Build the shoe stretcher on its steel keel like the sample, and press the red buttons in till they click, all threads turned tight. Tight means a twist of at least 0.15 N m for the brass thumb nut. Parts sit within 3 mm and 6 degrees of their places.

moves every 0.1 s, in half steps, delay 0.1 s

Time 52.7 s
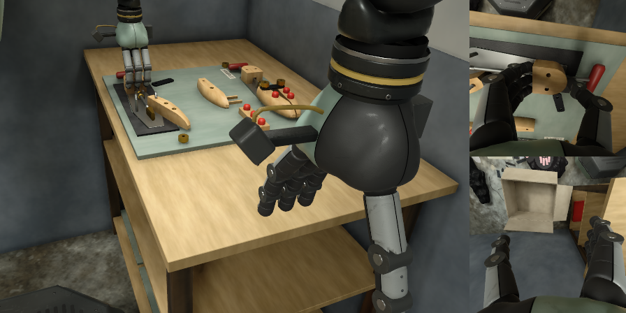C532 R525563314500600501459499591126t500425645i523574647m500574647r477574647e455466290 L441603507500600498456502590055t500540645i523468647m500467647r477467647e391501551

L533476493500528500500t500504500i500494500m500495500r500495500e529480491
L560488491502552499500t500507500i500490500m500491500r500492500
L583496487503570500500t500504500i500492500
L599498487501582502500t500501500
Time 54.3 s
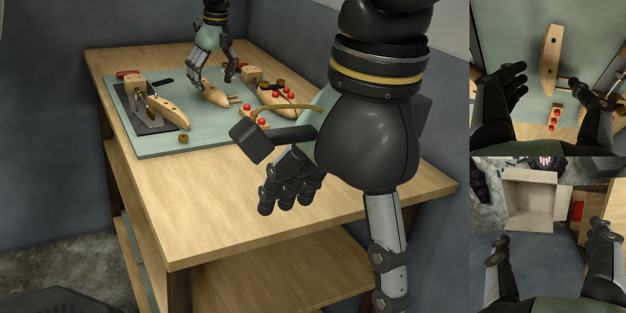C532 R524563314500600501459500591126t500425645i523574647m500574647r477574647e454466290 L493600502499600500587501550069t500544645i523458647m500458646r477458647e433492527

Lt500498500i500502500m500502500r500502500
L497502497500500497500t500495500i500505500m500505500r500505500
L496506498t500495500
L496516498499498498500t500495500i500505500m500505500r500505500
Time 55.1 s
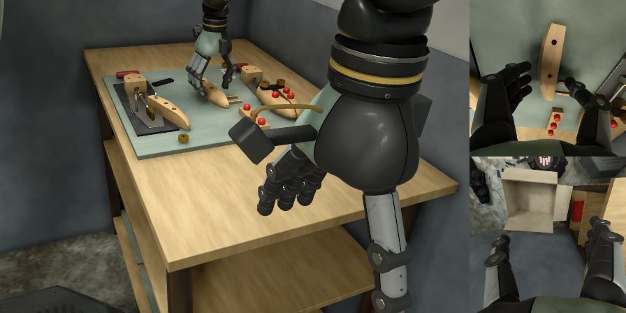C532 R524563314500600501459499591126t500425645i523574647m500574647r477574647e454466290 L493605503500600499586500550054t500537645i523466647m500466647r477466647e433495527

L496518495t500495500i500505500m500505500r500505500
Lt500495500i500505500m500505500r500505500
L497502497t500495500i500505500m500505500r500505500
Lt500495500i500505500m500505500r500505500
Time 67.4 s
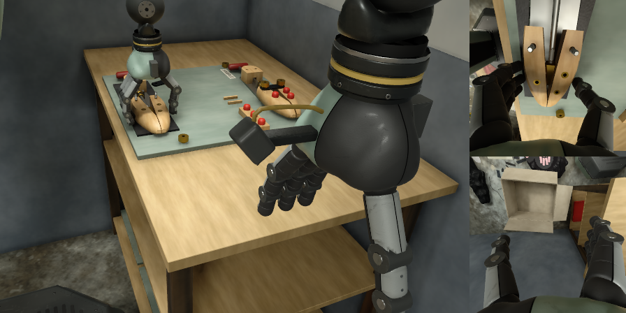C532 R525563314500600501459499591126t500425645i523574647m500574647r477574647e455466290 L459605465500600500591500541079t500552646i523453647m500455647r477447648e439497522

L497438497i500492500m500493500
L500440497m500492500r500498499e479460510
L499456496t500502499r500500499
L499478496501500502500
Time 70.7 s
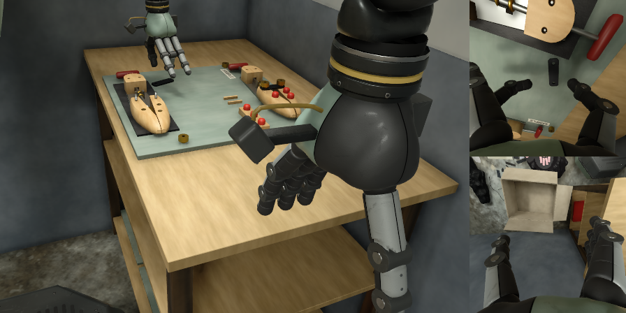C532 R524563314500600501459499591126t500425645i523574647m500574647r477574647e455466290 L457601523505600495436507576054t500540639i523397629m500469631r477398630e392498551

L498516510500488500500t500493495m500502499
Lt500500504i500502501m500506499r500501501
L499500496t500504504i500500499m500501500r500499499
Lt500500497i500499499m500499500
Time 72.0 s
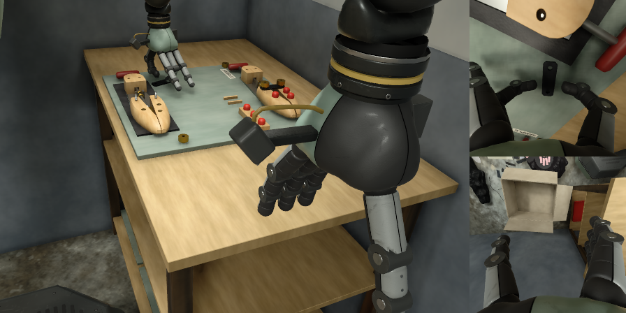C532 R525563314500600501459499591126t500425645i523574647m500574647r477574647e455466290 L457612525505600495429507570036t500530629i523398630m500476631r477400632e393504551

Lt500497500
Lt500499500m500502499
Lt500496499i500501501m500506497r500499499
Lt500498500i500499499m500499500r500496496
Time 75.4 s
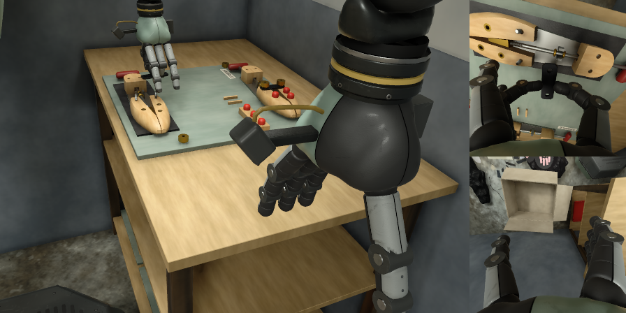C532 R525563314500600501459500591126t500425645i523574647m500574647r477574647e455466290 L457596491503600495451506587016t500518629i523419644m500485630r477422645e408495545

L499502430499514498500i500503501
L498512457500508500500
L497510481
hold
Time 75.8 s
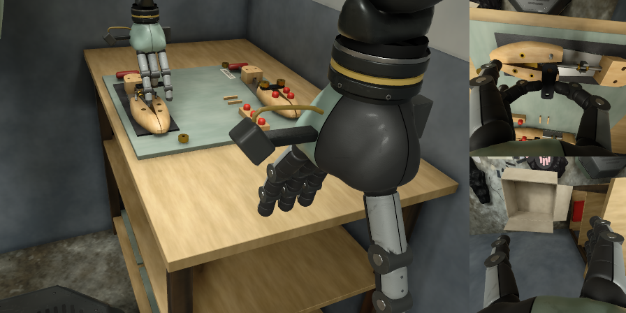C532 R525563314500600501459499591126t500425645i523574647m500574647r477574647e455466290 L456597478502600494459506591016t500518629i523422645m500485630r477423645e421496538

hold
hold
L488510492
L480518488499500498500
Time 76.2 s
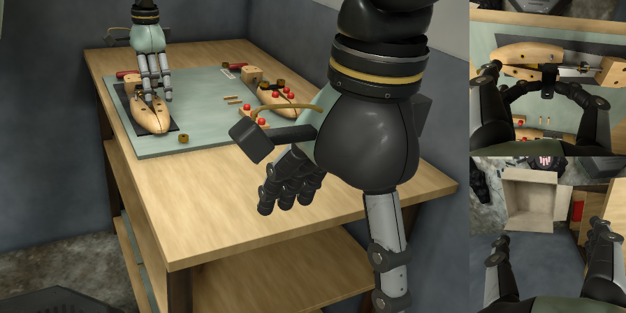C532 R524563314500600501459500591126t500425645i523574647m500574647r477574647e455466290 L456597478503600494459507591016t500518629i523422645m500485630r477423645e421496538

L484516490
L493508495500500500500
L497504497
L499504496
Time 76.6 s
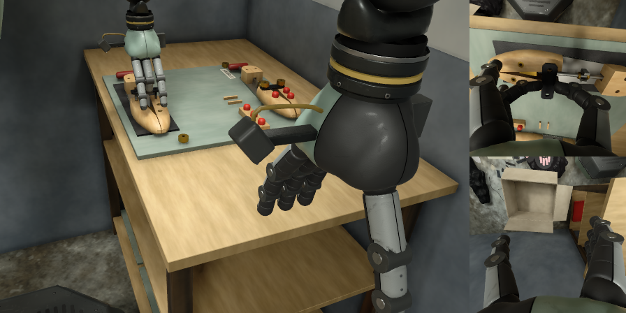C532 R524563314500600501459499591126t500425645i523574647m500574647r477574647e455466290 L454600477503600493459507591016t500518629i523422645m500485630r477423645e421498538

L499508496
L497510497
L497506497
hold
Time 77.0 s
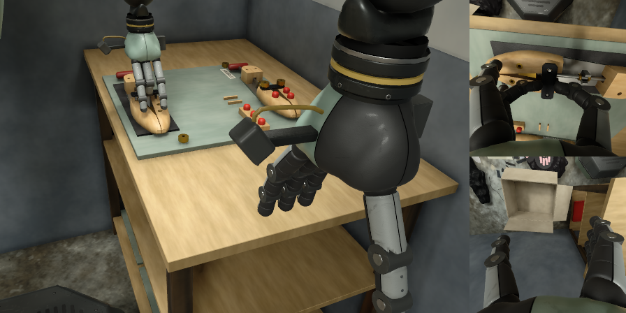C532 R525563314500600501459499591126t500425645i523574647m500574647r477574647e455466290 L454601477503600493459507591016t500518629i523422645m500485630r477423645e421499538

L499500496
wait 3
L500508494
L500516494503500500500
L500516494
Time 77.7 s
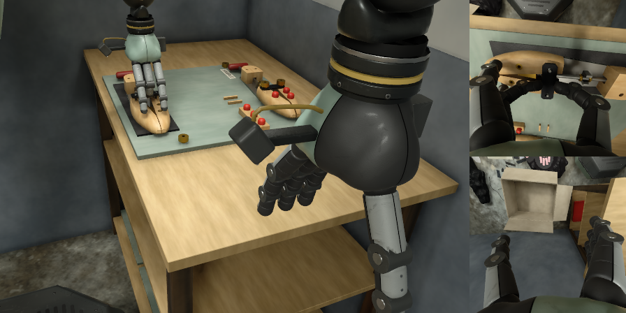C532 R524563314500600501459499591126t500425645i523574647m500574647r477574647e455466290 L454603477503600494459507591016t500518629i523422645m500485630r477423645e421500538

L499512493
L498508494
hold
hold
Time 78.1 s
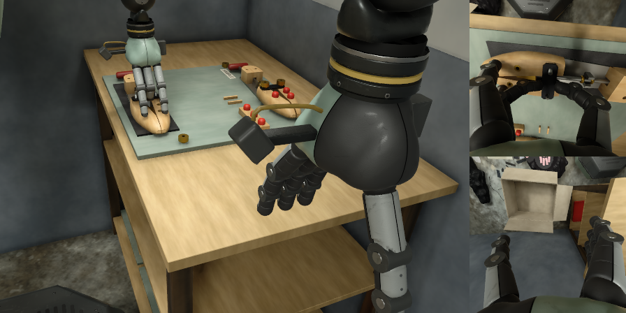C532 R524563314500600501459500591126t500425645i523574647m500574647r477574647e455466290 L454604477503600494459507591016t500519629i523421644m500485630r477421644e422501538

L499504496
L500502497
L497500497
L496500495
L493502495
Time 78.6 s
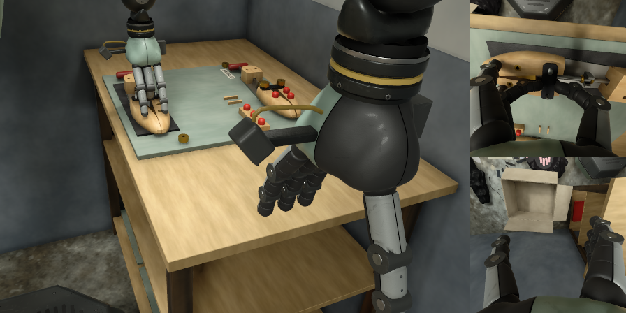C532 R525563314500600501459499591126t500425645i523574647m500574647r477574647e455466290 L454604477503600494459507591016t500519629i523421644m500485630r477421644e422501538

L493502495
L496502495
L499502496t500495497m500505498
L499504496
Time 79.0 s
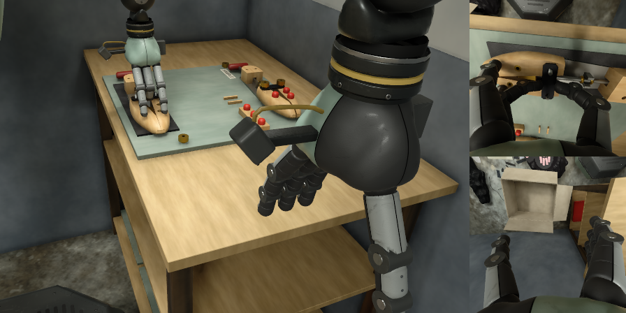C532 R525563314500600501459499591126t500425645i523574647m500574647r477574647e455466290 L454604477503600494459507591016t500519629i523421644m500485630r477421644e422501538

L497506497
L497506497
hold
L499506496
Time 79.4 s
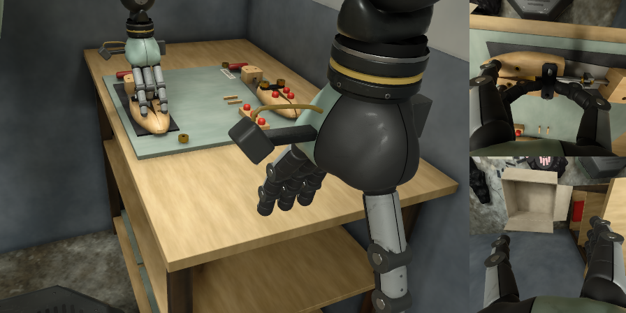C532 R524563314500600501459500591126t500425645i523574647m500574647r477574647e455466290 L454604477503600494459507591016t500518628i523421644m500485631r477421644e422501538

Le498500501
hold
hold
L499502496
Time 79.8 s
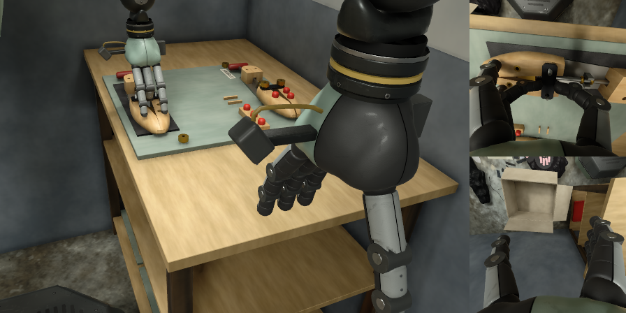C532 R524563314500600501459499591126t500425645i523574647m500574647r477574647e455466290 L454604477503600494459507591016t500518628i523421644m500485631r477420644e422501538

L500500494
L500500497
L499500498
L497500500
L496502501
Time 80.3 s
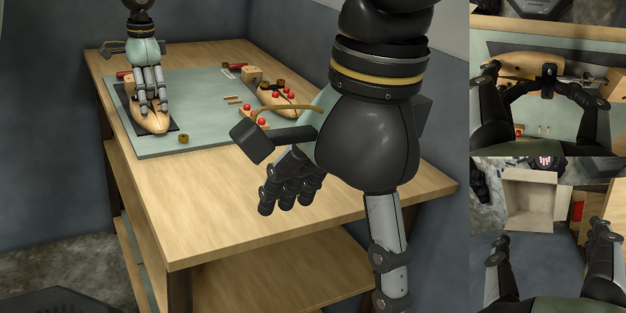C532 R525563314500600501459499591126t500425645i523574647m500574647r477574647e455466290 L454604477503600494459507591016t500518628i523421644m500485631r477421644e422500538

L500502500
hold
L502502496
L502502493
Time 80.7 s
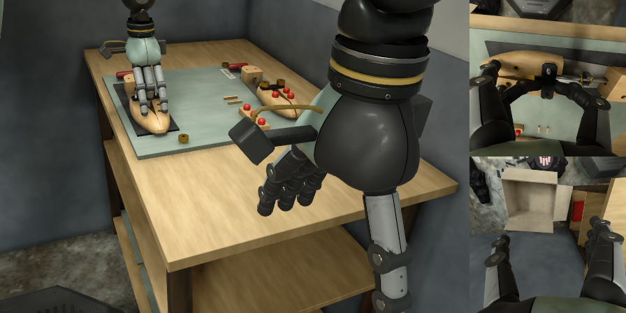C532 R524563314500600501459499591126t500425645i523574647m500574647r477574647e455466290 L454604478503600494459507591016t500518628i523420644m500485631r477420644e421500538

hold
L496502495
L495502494
L494502492
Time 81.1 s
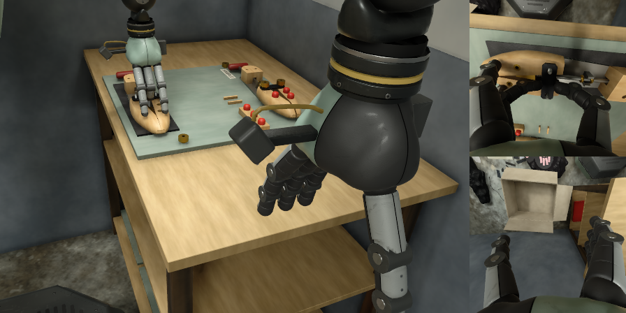C532 R525563314500600501459500591126t500425645i523574647m500574647r477574647e455466290 L454604477503600494459507591016t500518628i523421644m500485631r477421644e422500538

L493502495t500496499i500502501m500507497
L496502498
hold
L500502497
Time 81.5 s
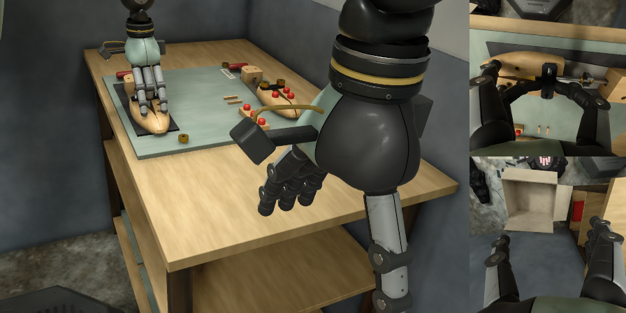C532 R525563314500600501459499591126t500425645i523574647m500574647r477574647e455466290 L454604477503600494459507591016t500518629i523421644m500485631r477421644e422501538

L500504497
L500506497
hold
hold
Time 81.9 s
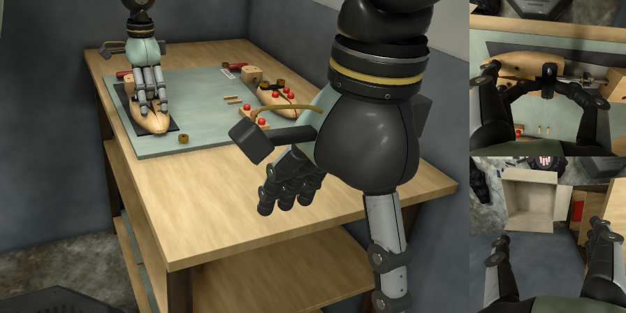C532 R524563314500600501459499591126t500425645i523574647m500574647r477574647e455466290 L454604477503600494459507591016t500518629i523421644m500485631r477420644e422501538

L497496497
L497486497
L499480496
L500476494
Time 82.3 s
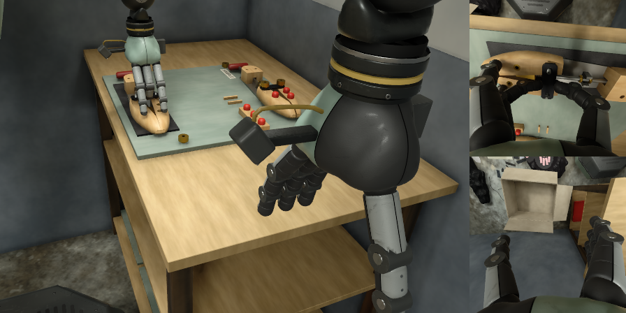C532 R525563314500600501459499591126t500425645i523574647m500574647r477574647e455466290 L454603477503600494459507591016t500518629i523422645m500485631r477422645e421500538

L500476497
L499480496
hold
hold
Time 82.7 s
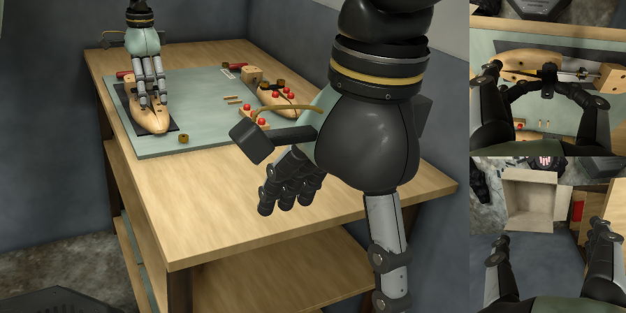C532 R524563314500600501459499591126t500425645i523574647m500574647r477574647e455466290 L454598477503600494459506591016t500518629i523422645m500485631r477422645e421497538

hold
L499500496
hold
hold
L499500496
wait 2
L500506494
L499510493500498500500
